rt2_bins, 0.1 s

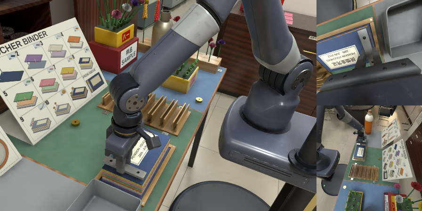R 374 361 86, 1 0 -100, -1 100 0, 21. Base. Camera 158 784 621, 26 -77 -58, -91 -40 11

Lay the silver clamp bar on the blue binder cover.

0 127 128 126 128 128 128 255 128 128 128
